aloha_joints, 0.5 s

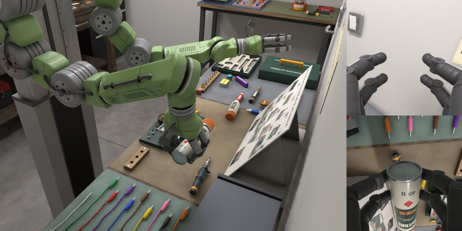R joints -3 -4 68 50 129 152 -54, 523 -124 1031, -3 21 -98, -100 2 3, 36, tips 18 -25 146, 18 27 146, -18 28 146, -18 -26 146. L joints 28 -17 44 74 156 4 -54, 624 487 1156, 87 48 13, 44 -86 25, 52, tips 18 34 147, 18 -34 147, -18 -34 147, -18 34 147. Torso joints 809. Base. Camera 791 -670 1551, -41 72 -56, 87 49 1
[0.481, -0.300, 0.771, 1.293, 2.717, 0.073, -0.937, 0.41, 0.018, 0.034, 0.147, 0.018, -0.034, 0.147, -0.018, -0.034, 0.147, -0.018, 0.034, 0.147, -0.046, -0.077, 1.190, 0.880, 2.259, 2.659, -0.949, 0.29, 0.018, -0.025, 0.146, 0.018, 0.027, 0.146, -0.018, 0.028, 0.146, -0.018, -0.026, 0.146, 0.809, 0.000, 0.000, 0.000]

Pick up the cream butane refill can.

[0.441, -0.490, 1.205, 0.823, 2.410, -0.573, -0.333, 0.41, 0.018, 0.034, 0.147, 0.018, -0.034, 0.147, -0.018, -0.034, 0.147, -0.018, 0.034, 0.147, -0.039, -0.021, 1.231, 0.747, 2.273, 2.635, -1.224, 0.17, 0.018, 0.013, 0.126, 0.018, -0.025, 0.113, -0.018, -0.026, 0.112, -0.018, 0.026, 0.114, 0.812, 0.000, 0.000, 0.000]
